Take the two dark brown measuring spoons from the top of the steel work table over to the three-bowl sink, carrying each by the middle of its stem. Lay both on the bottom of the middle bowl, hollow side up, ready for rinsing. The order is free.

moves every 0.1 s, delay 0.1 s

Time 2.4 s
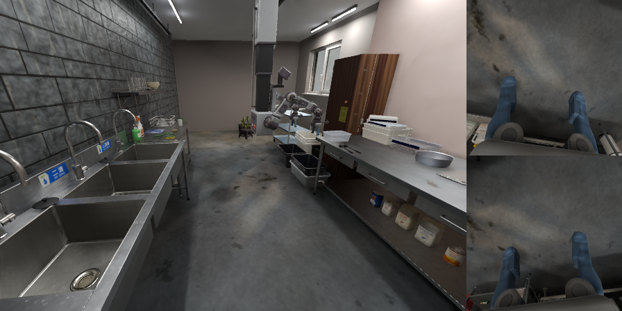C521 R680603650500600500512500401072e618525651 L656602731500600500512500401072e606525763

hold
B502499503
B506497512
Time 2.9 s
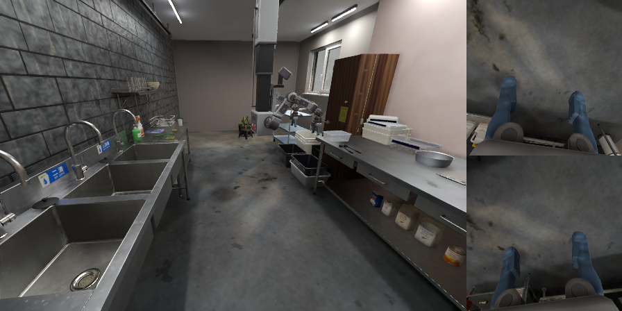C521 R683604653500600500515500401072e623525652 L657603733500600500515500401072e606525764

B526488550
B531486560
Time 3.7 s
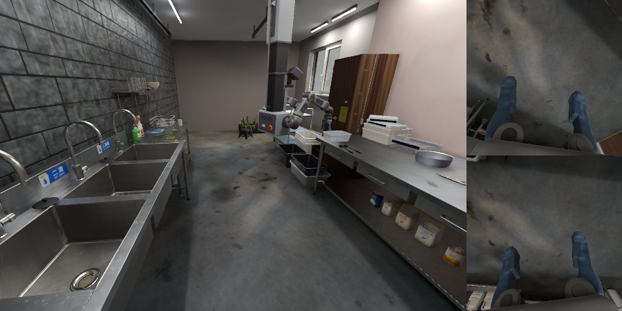C521 R726603699500600500552500414072e670525674 L671602762500600500552500414072e612525771

B538484574
B534485567
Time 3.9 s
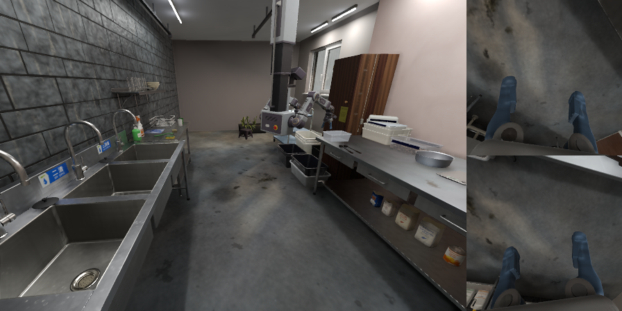C521 R732603710500600500559500419072e676525679 L672602769500600500559500419072e613525772

B529487558
B524489548
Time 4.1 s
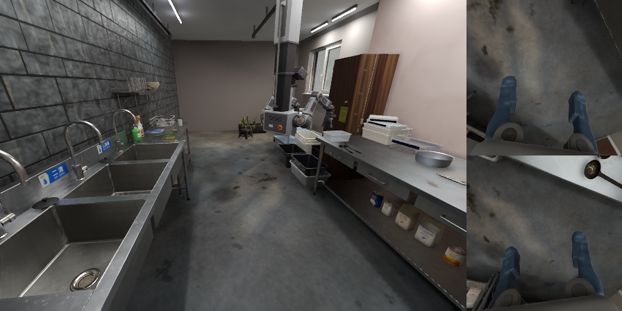C521 R739603723500600500566500425072e686525687 L673602776500600500566500425072e614525774

B518491537
B512494524
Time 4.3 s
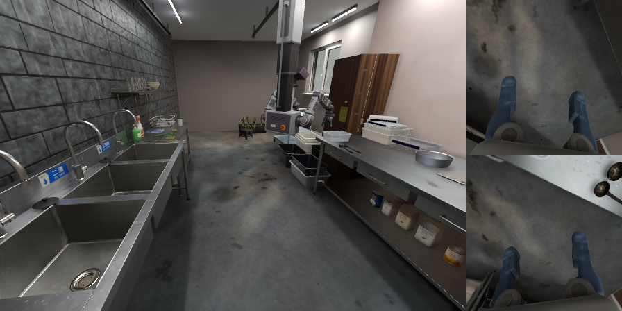C521 R742603733500600500571500429072e692525694 L673602781500600500571500429072e614525775

B505497511
hold
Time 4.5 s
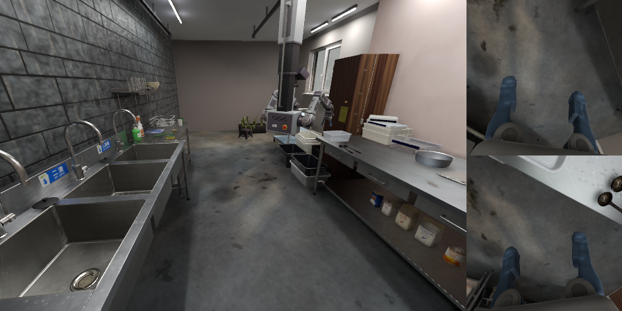C521 R744603737500600500573500432072e696525698 L673602784500600500573500432072e614525776

hold
hold
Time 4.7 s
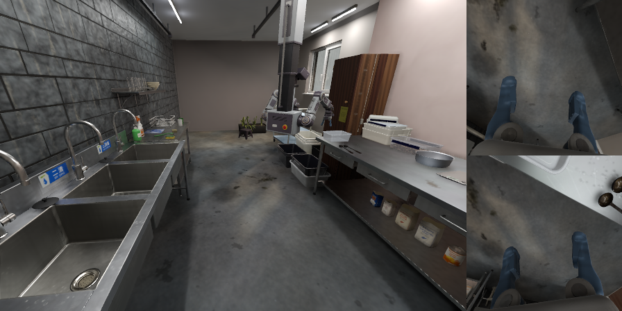C521 R743603737500600500573500431072e696525698 L673603783500600500573500432072e614525776

hold
R505503495500497500460 L498501505500501500460
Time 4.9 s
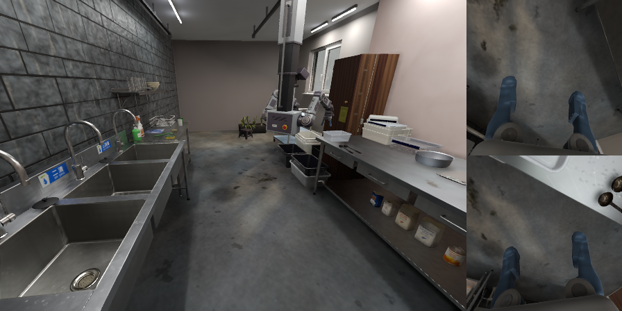C521 R743603737500600500573500431072e696525698 L673602783500600500573500432072e614525776

R510508488500494500460 L495502511500503500460
R520515476500489500460 L490504522500506500460
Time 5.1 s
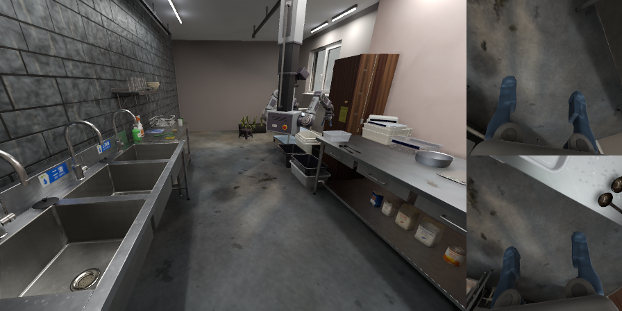C521 R744604736500600500574500433065e697525698 L673603784500600500572500431072e614525776

R528521467500484500463 L486506532500509500500
R535526459500480500500 L482507541500511500462
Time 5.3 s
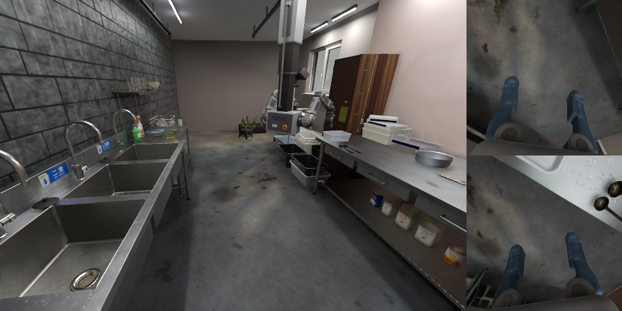C521 R748607731500600500579500439048e699526698 L671603789500600500570500428058e613525778

R539528454500478500500 L480508547500512500500
R541529452500477499500 L478509551500513500500
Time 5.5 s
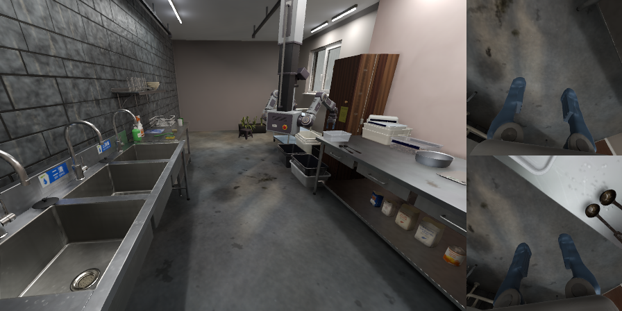C521 R754611725499600500585501448030e702528697 L668605796500600500565500424041e612525780

R541530451500476499500 L477510552501514500500
R541530450500476499500 L477510552501514500500
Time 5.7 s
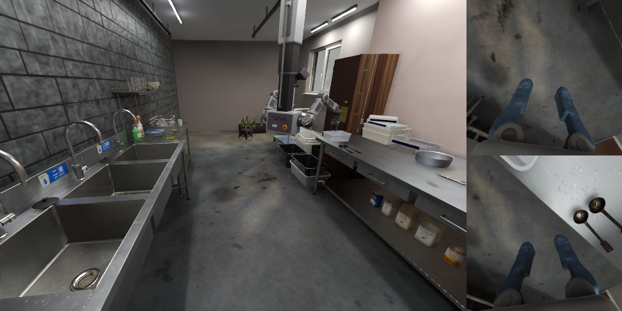C521 R760616717499600500591501459028e707530696 L665606804500600499559499419028e610526782

R542530450500476499500 L477509552501514500500
R542530450500476499500 L477509553501514500500
